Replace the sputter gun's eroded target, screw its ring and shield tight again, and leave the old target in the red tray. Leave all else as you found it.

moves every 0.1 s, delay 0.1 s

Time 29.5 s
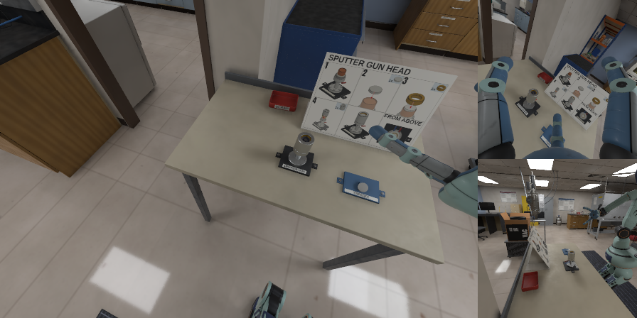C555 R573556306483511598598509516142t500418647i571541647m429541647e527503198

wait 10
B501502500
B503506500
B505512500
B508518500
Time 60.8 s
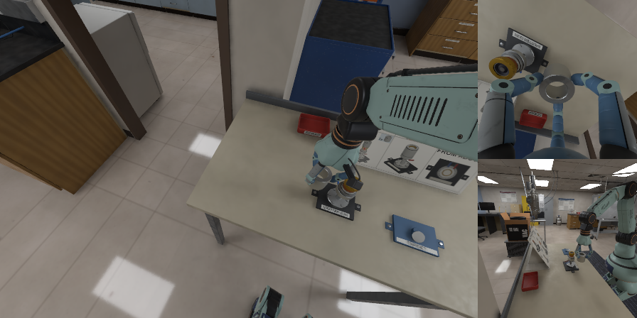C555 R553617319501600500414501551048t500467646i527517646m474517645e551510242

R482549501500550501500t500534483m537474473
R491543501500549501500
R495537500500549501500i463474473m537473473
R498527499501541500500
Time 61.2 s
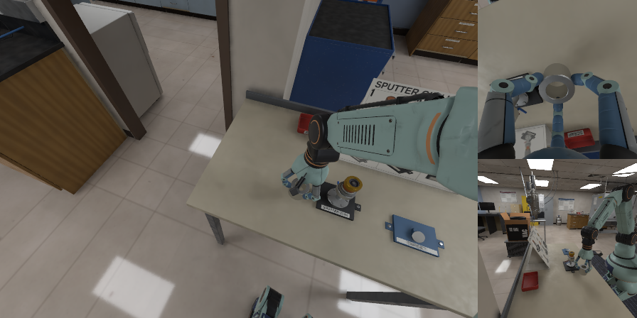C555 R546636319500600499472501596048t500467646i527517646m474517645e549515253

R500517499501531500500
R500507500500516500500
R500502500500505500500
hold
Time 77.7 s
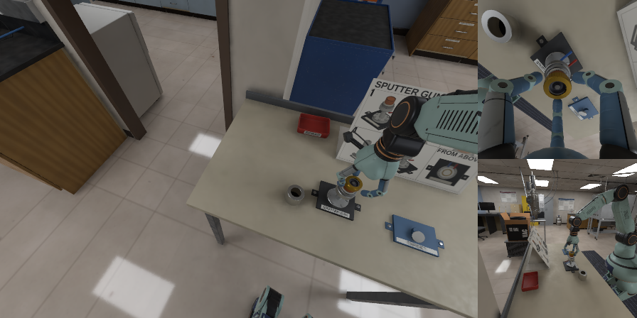C555 R583624317500600500600500494055t500465646i530518646m469518647e560514248

R500500500500559500500
R500500500500559500500
R500500500500554500500
R500500500500534500500
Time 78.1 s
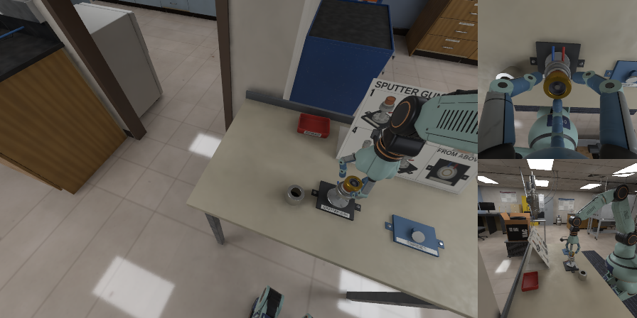C555 R583624317500600500557500418055t500465646i530518646m469518647e560514248

hold
hold
hold
Rt500509500i492495500m508495500
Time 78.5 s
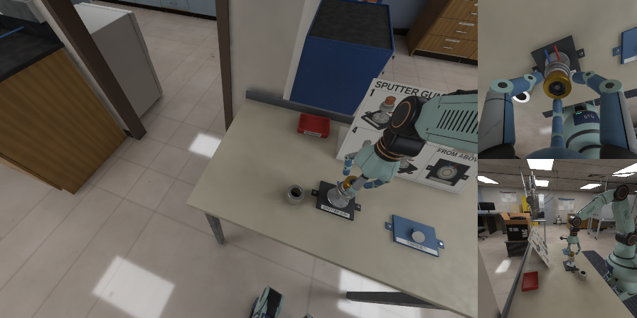C555 R583624317500600500530500405055t500465646i530518646m469518647e560514248

R500500500500499500500t500508498i490493497m511493497
R500500500500498500500t500503500i498498500m503498500
R500500500500496500500t500501500i498499500m502499500
R500500500500491500500t500516495i481489492m519489492
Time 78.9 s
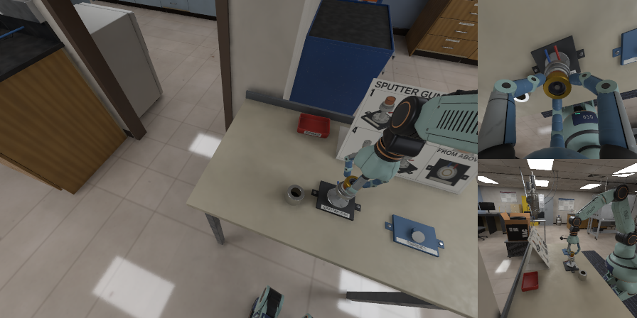C555 R583624317500600500533500405044t500470646i526515646m474515646e560514248

R500500500500483500500t500529486i466480479m535481478
R500500500501466500500t500534481i461477470m541478469
R500499500501450500500
R500499500500443500500t500532482m540479471
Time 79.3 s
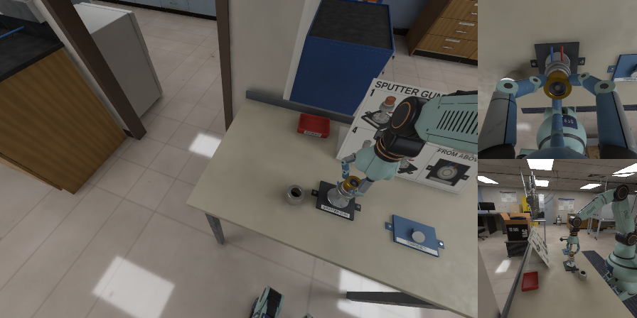C555 R583624317500600500567500426038t500473645i524514645m476513645e560514248

R500499500500442500500
R500499500500442500500
R500499500501443500500
R500499500501442500500
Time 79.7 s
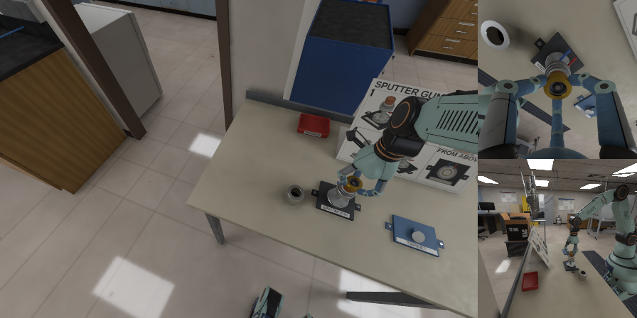C555 R583624317500600500600500504038t500474645i524514645m476513646e560514248

R500499500500441500500
R500499500500441500500
R500499500500441500500
R500499500500442500500
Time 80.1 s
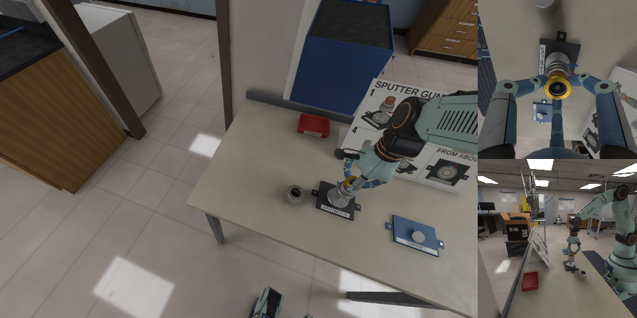C555 R583624317500600500560500580038t500474645i524514645m476513646e560514247

R500499500500441500500
R500499500500442500500
R500499500500442500500
R500499501500441500500
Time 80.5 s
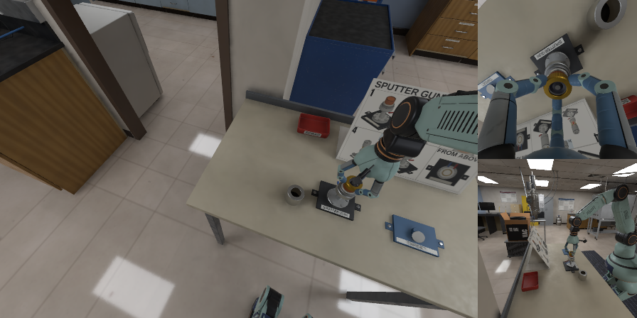C555 R583624317500600500475500597038t500474645i524514645m476513646e560514247

R499499500500442500500
R499499500500442500500
R499499500500442500500
R499499500500441500500
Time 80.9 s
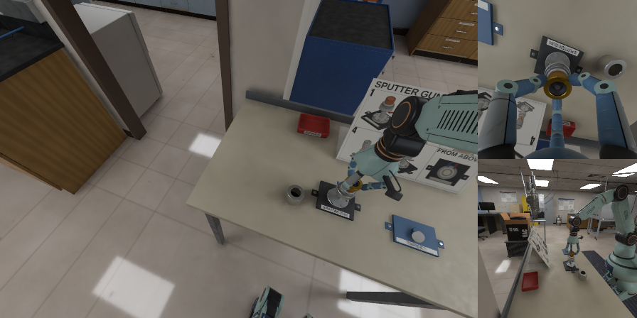C555 R583624317500600500409500542038t500474645i524514645m476513646e560514248

R499499500500441500500
R499499500500441500500
R499499500501445500500m540480471
R499499499500466500500
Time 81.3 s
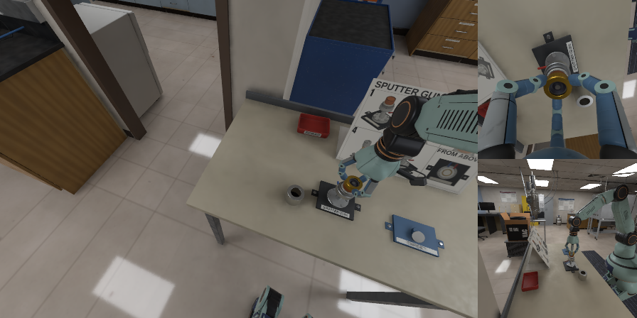C555 R583624317500600500410500457038t500474645i524514645m476513645e560514248

R499499499500487500500
hold
hold
R500499499500502500500t500524488i468482480m532484480
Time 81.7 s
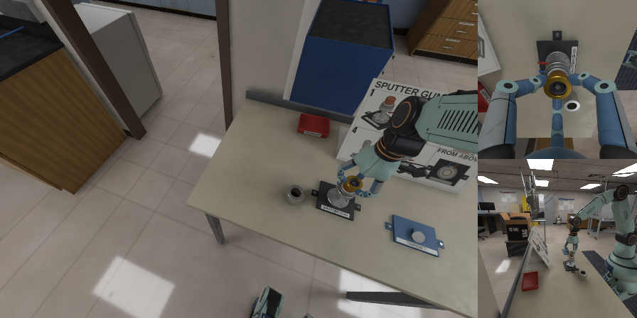C555 R583624317500600500421500439038t500473645i524513645m476514646e560514247

R500499499500504500500t500509497i488493496m512494496
R499499499500509500500t500499500i501500500m499500500
R500499499500517500500t500497500i502502500m497501500
R500500500500534500500t500496500i503503500m496502500
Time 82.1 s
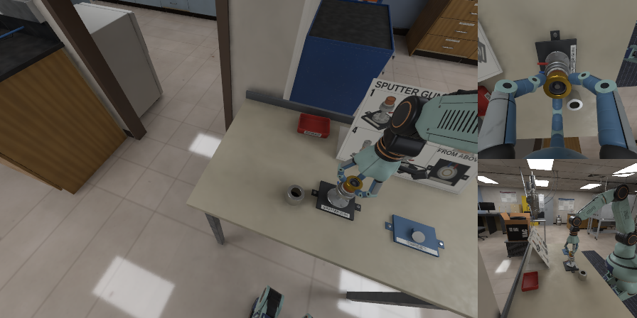C555 R583624317500600500415500447042t500471646i526514646m475514646e560514247

R500500500500550500500
R500500500500556500500
R500500500500559500500t500498500i502501500m498501500
R500500500500559501500m498501500
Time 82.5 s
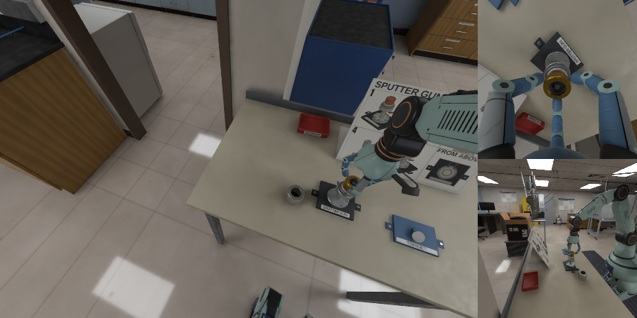C555 R583624317500600500402500519049t500468646i528516646m472516646e560513247

R500500500500559501500t500498500i502501500m498501500
R500500500499558500500t500498501
R500500500499559500500
R500500500500559500500
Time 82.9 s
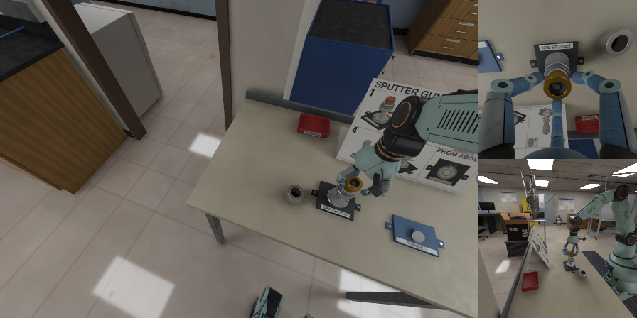C555 R583624317500600500453500588054t500465646i530517646m470517646e560514247

R500500500500559500500
R500500500500558500500m500501500
R500500500500559500500
R500500500500558500500
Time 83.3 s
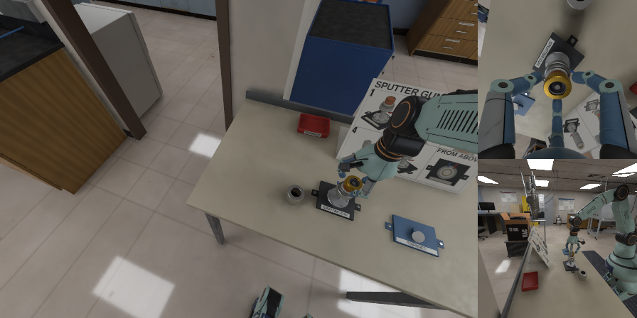C555 R583624317500600500540500592054t500465647i530517646m470518646e560514247

R500500500501558500500
R500500500501559500500
R500500500500559501500
R500500500500558501500
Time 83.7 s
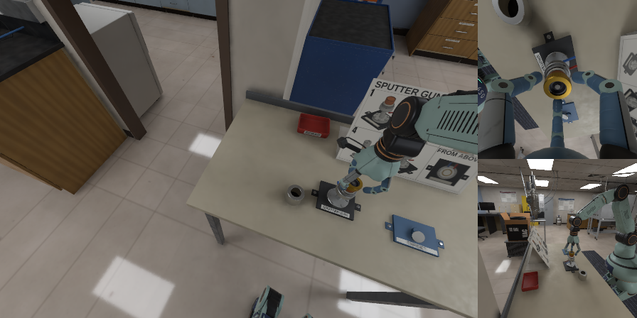C555 R583624317500600500597500526054t500465647i530517646m470518646e560513247

R500500500500558500500
R500500500500559500500
R500500500500559500500
R500500500500559500500
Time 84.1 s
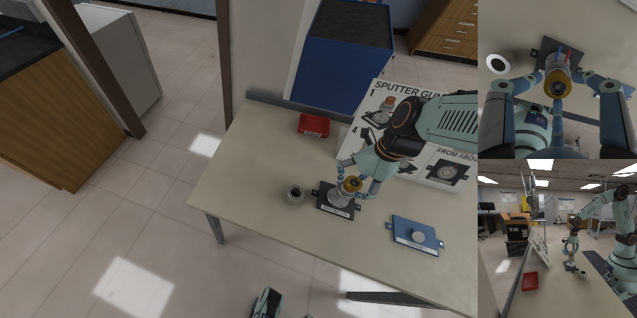C555 R583624317500600500581500441054t500465647i530517646m470518646e560513247

R500500500500554500500
R500500500500533500500
R500500500500513500500
hold
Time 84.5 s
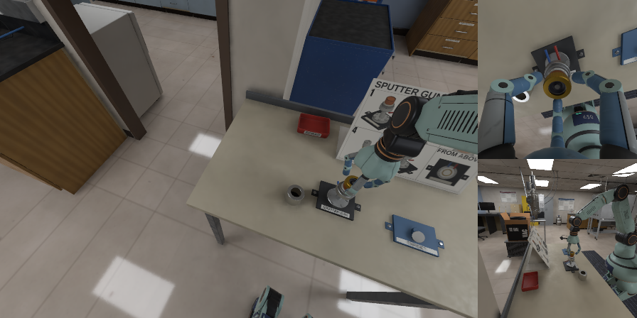C555 R583624317500600500530500405054t500465647i530517646m470518646e560513247

hold
R500500500500499500500t500505500i496498500m503497500
R500500500500498500500i492496500
R500500500500497500500t500505500i497498501m503498501
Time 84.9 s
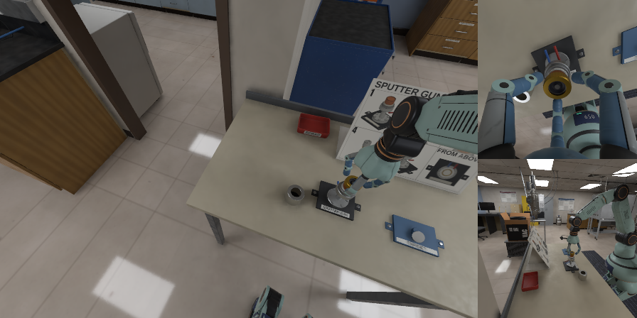C555 R583624317500600500530500405050t500467647i529516646m471517646e560513247

R500500500500496500500t500505500i497498500m504498500
R500500500500492500500t500505500i501500500m504498500
R500500500500484500500t500506498i492496497m507496497
R500500500500466500500t500519491i475486487m523487488
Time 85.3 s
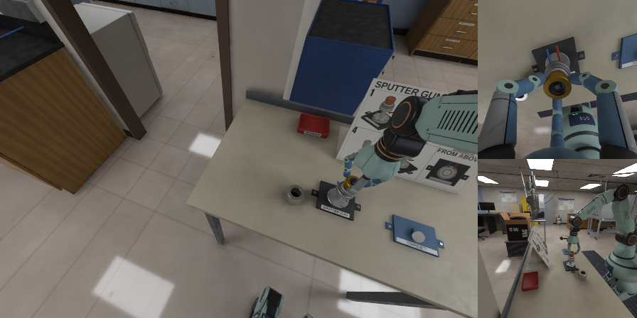C555 R583624317500600500540500408043t500471647i526515647m474514647e560513247

R500500500500450500500t500530484i463478475m536480476
R500499500500443500500t500531483i462477473m537480474
R500499499500442500500t500532482i462476471m539479472
R500499500500441500500i463475472m538480473
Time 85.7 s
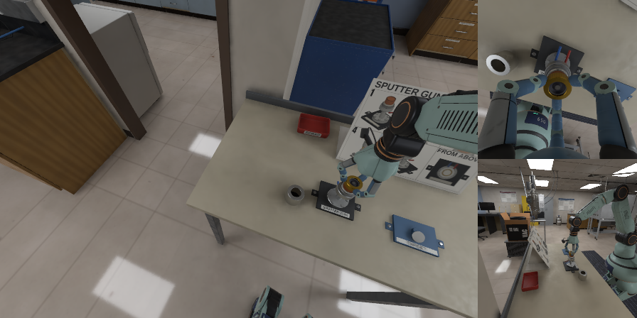C555 R583624317500600500592500461038t500473646i523515646m476513645e560514248

R500498500500442500500
R500498500501441500500
R500499500501441500500
R500499500500442500500
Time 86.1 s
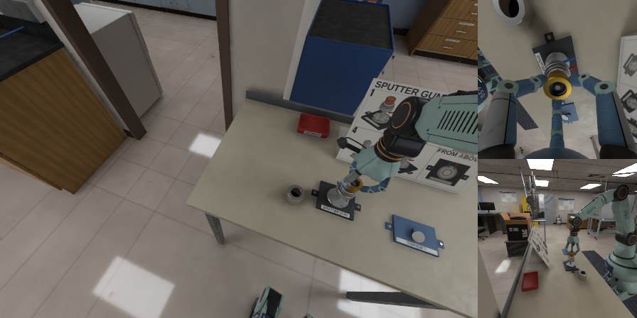C555 R583624317500600500588500547038t500473646i523515646m476513645e560514247

R500498500500442500500
R500498500500442500500
R500499500500441499500
R500499500500441499500t500531483i464475472m538481474
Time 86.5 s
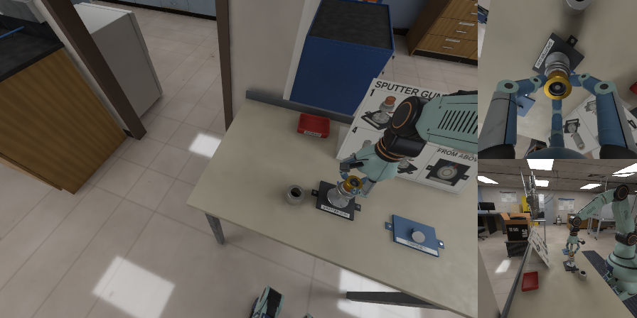C555 R583624317500600500508500600038t500473646i523515646m476513645e560514247

R500498500500441500500
R500498500500441500500
R499498500500441500500
R499497500500442500500
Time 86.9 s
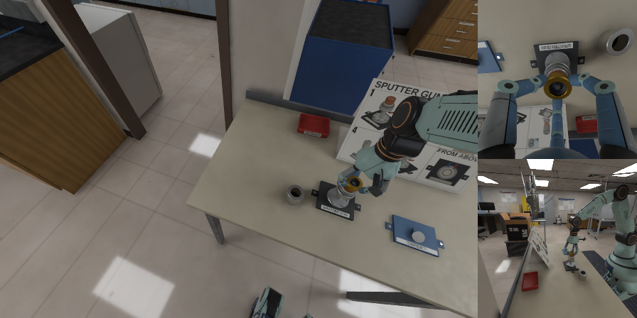C555 R583624317500600500436500577038t500473646i523515646m476513645e560514247

R499497500500441500500
R499497500500441500500
R499496500500441500500
R500498499500441500500
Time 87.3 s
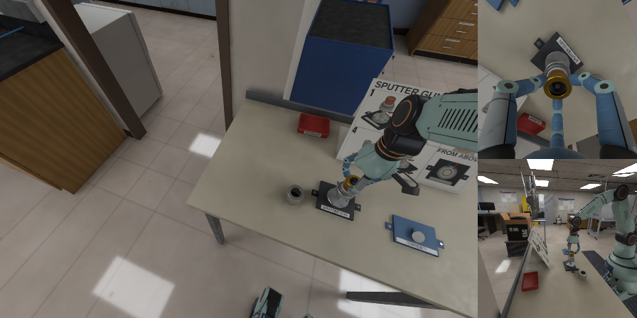C555 R583623317500600500401500487038t500473646i524514646m477514645e560513247

R500500499500445500500
R500501500500466500500
R500500500
hold
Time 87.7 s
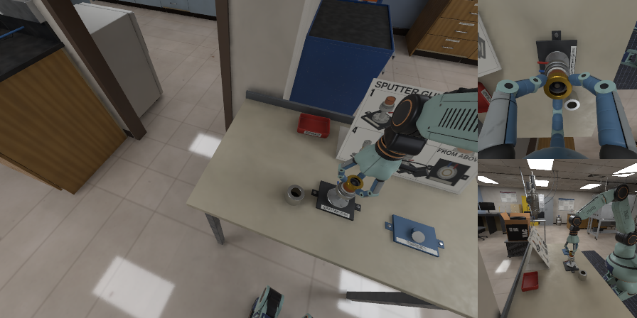C555 R583623317500600499421500439038t500473646i524514646m477514645e560513247

hold
R500498500
R500496500
R500494500
R500492499500501500500
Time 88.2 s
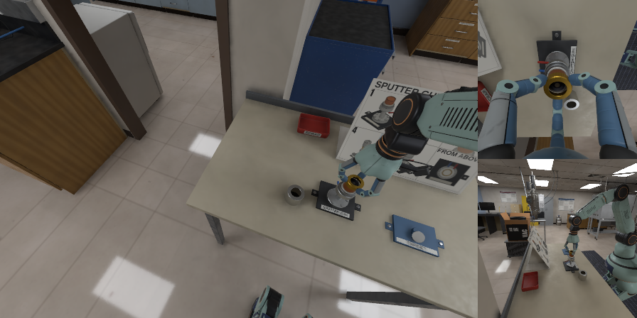C555 R583622317500600499421500439038t500473646i524514646m477514645e560513247

R501488496500508500500
R504486490500516500500
R510490476500525500500
R515495462500532500500
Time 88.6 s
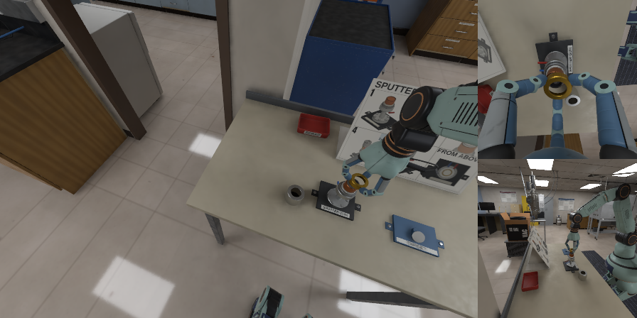C555 R583617315500600500414500449038t500473646i524514646m477514645e559511243

R518503453500535500500
R519514452500535500500
R517528457499535500500
R514538465499535500500
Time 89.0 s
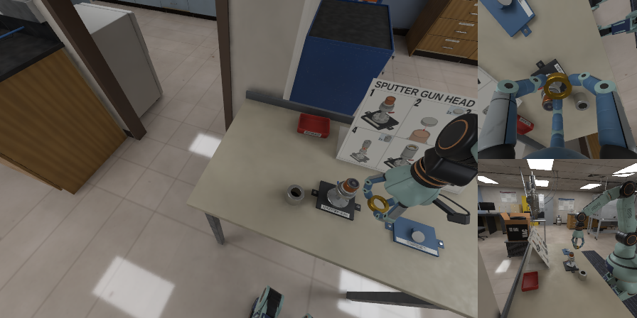C555 R591619296500600501400500498038t500473646i524514646m477514645e557507232

R510546474499535500500
R507549483499535500500
R504544491499534500500
R502535495500533499500
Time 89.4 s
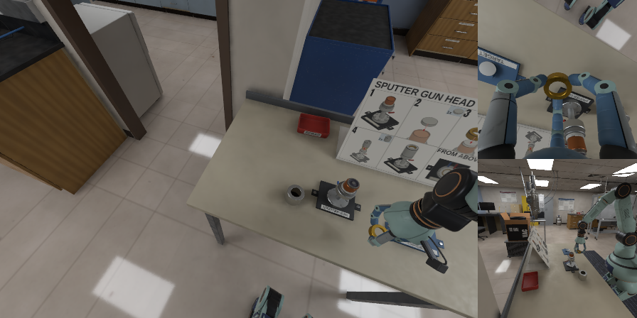C555 R595638284499600500413499550038t500473646i524514646m477514645e563510237

R501525498500528499500
R500516499500521500500
R500508500500512500500
hold
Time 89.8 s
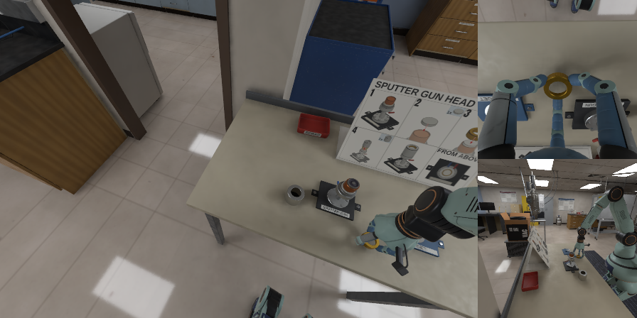C555 R596651282499600500443500582038t500473646i524514646m477514645e569515245

hold
R500503500
R500507500
R500508500
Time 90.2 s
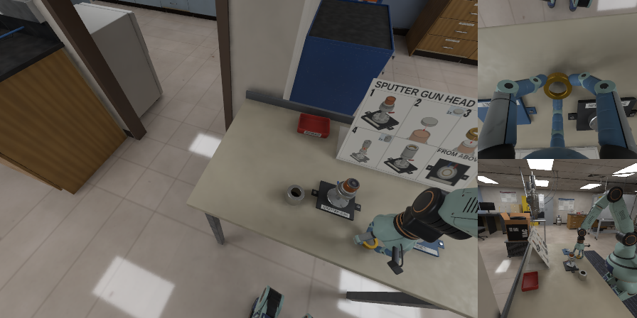C555 R596651283500600500444500583038t500473646i524514646m477514645e569515245

R500507500
R500504500
hold
hold
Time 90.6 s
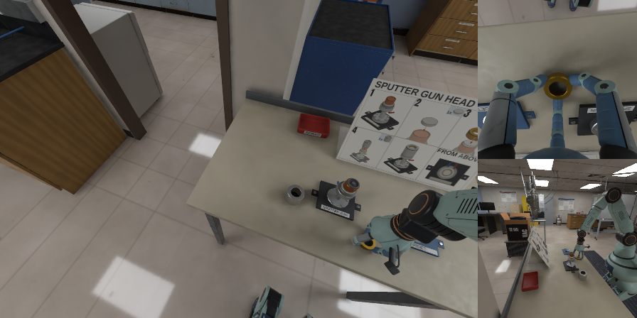C555 R596654283500600500444500583038t500474645i524514646m477514645e570516247

R500500500i462475472
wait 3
R500501500t500520491i475483486m524486487
R500501500500501500500t500504499i495497499m505497499
Rt500498500i501501500m499501500
R499500500500501500500t500497500i503502500m497502500
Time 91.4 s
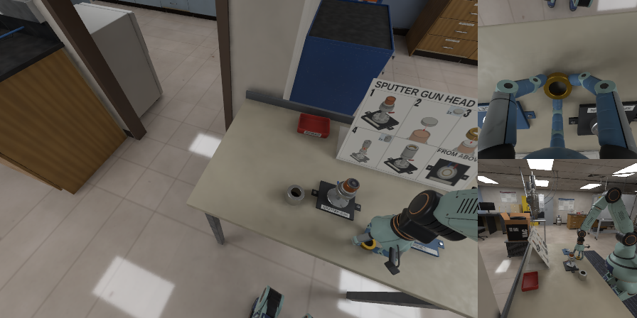C555 R596654283500600500444500583039t500472646i525514646m477514646e570516247

R499495500t500493500i506504500m493504500
R500487500t500485500i512507500m487508500
R500478500t500488500i510505500m489506500
R500473500t500494500i506503500m494503500
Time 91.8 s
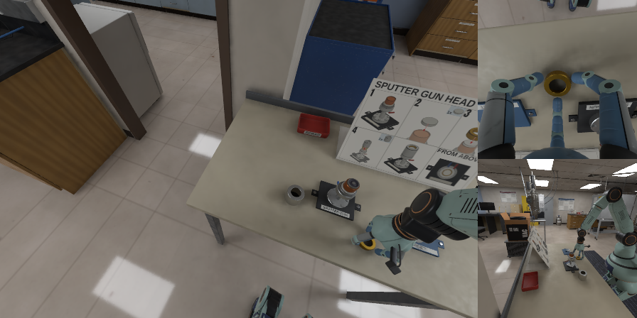C555 R596651282500600500445500584056t500463646i532518646m469518646e569515245

R500476500
R500484500500500500500m499500501
R500492500
hold
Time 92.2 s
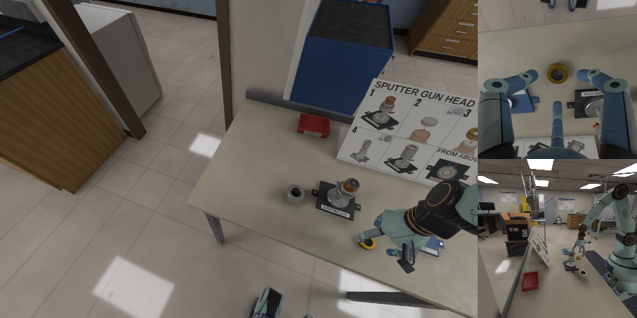C555 R596641283500600500445500584069t500457646i537521646m463521646e564511238

hold
hold
Rt500498501i502501501m499501500
Rt500488503i510506503m491506502
Rt500477504i522513503m478513503
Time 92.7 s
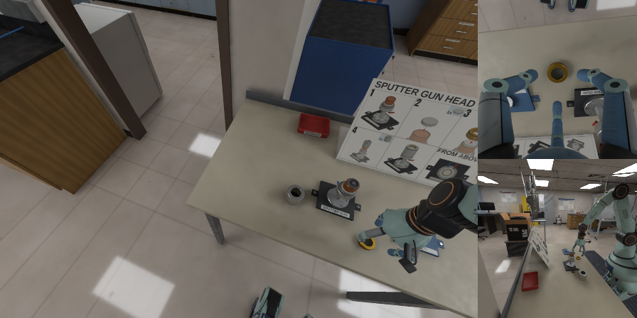C555 R596641283500600500445500584072t500456647i539522647m462522647e564510238

Rt500467500i528516500m472516500
Rt500477498i523513497m477513497
Rt500484496
Rm494503498
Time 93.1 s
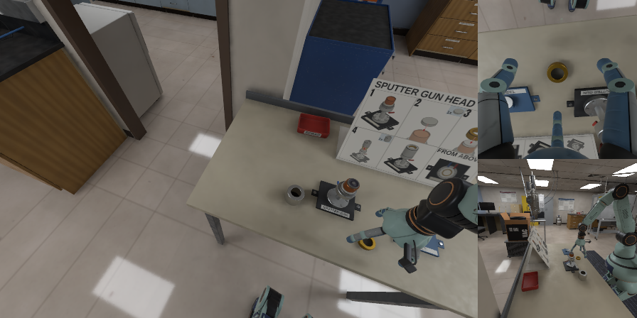C555 R596641283500600500445500584139t500423648i568539648m433539648e564510238

Rt500496499
Rt500499500
Rt500501500
R500498500500502500500t500514500i490494500m511494500
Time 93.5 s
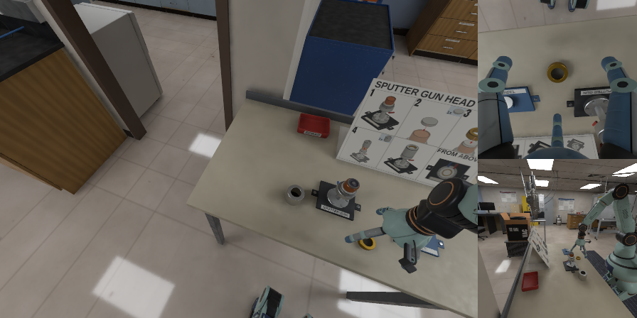C555 R596641283500600500445500584142t500417646i571541647m429541647e564510238

R500494500500507500500t500513500i489494500
R500489501500511500500t500511500i490495500m509495500
R499483501500515500500t500506500i491495500m509495500
R499477503500518500500t500505500i490494500m509494500
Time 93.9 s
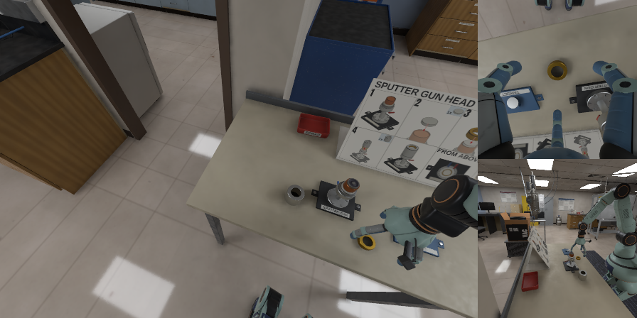C555 R596637283500600500456500590120t500432647i559534647m441534647e563509236

R498472506500518500500t500505500i491494500m509495500
R496470511500518500500t500506500i491495500m509495500
R493470516500518500500t500507500i490495500m510495500
R491473521500518501500t500508500i490495500m510494500
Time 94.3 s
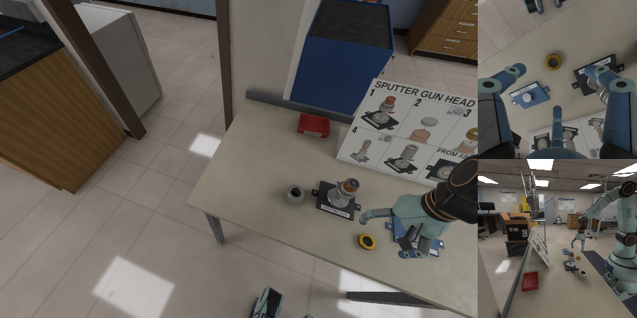C555 R595625286500600500483500598097t500439647i547527647m452528647e558507231

R490478526500518501500t500509500i490494496m510494497
R489484529500518501500t500509500i490494492m510494493
R488489530500518500500t500508500i489494488m510494489
R489494529500518500500t500510496i490494490m510494489
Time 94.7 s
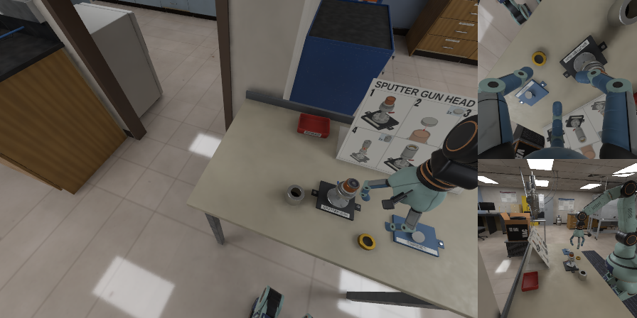C555 R590616298500600500510500599069t500450647i533519641m466520642e557507231

R490498527500519501500t500512491i497498494m503498494
R491500524501519501500t500512489i497498498m503498497
R491501521501518500500t500511491i501500499m500500499
R492502519500517500500t500510498i492495496m509495495
